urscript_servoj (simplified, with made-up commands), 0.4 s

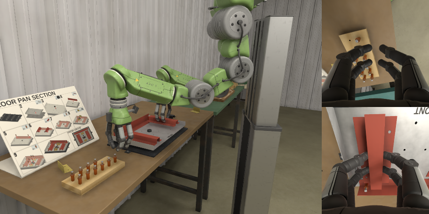R joints -12 -27 34 104 124 142 66, 360 -142 924, 2 -1 -100, 33 94 0, 23, tips 18 -19 146, 18 20 146, -18 20 146, -18 -19 146. L joints 21 -12 58 63 54 -140 -4, 464 342 970, 0 0 -100, -80 61 0, 14, tips 19 15 146, 18 -15 147, -18 -14 146, -18 14 146. Torso joints 829. Base. Camera 212 1151 1352, 12 -96 -27, -99 -13 2
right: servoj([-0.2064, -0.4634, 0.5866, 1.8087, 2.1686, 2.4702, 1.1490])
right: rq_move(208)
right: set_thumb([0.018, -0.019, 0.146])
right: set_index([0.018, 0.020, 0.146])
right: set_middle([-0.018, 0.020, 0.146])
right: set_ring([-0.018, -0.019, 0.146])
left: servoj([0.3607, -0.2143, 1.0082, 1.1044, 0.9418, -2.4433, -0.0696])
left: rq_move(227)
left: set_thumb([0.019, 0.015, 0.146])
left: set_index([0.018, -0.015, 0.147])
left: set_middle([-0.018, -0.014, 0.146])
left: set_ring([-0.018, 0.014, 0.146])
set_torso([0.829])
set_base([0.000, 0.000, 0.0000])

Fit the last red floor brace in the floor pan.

right: servoj([-0.2042, -0.4441, 0.5224, 1.8120, 2.2323, 2.3881, 1.2085])
right: rq_move(238)
right: set_thumb([0.019, 0.009, 0.131])
right: set_index([0.019, -0.020, 0.121])
right: set_middle([-0.017, -0.022, 0.122])
right: set_ring([-0.017, 0.021, 0.124])
left: servoj([0.3614, -0.2174, 1.0096, 1.1069, 0.9425, -2.4441, -0.0698])
left: set_index([0.018, -0.014, 0.147])
set_base([0.000, 0.000, 0.0003])
